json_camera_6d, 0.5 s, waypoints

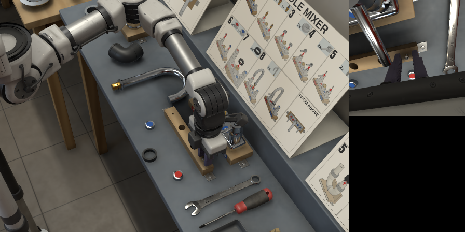R 79 106 1291, -1 63 78, 44 70 -56, 22. Base. Camera 1108, 0 -64 -77
{"arm": {"position": [0.079, 0.106, 1.291], "rotation": [0.896, -0.339, 0.287, 0.444, 0.697, -0.562], "gripper": 0.022}, "base": [0.000, 0.000, 0.000]}

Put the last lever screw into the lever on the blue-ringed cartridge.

{"arm": {"position": [0.079, 0.105, 1.290], "rotation": [0.896, -0.340, 0.287, 0.445, 0.697, -0.562], "gripper": 0.000}, "base": [0.000, 0.000, 0.000]}
